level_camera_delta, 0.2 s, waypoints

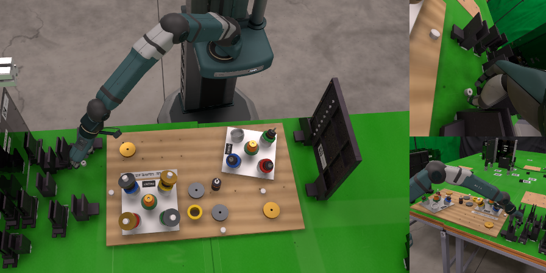R -356 1414 660, -16 98 9, -54 -1 -84, 17, tips 15 24 124, 16 69 125, 6 44 74. Base. Camera 1448, 5 88 48, 100 -6 0

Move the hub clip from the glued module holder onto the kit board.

R500509500500500500499t500500500i500500500m500500501 B500500500
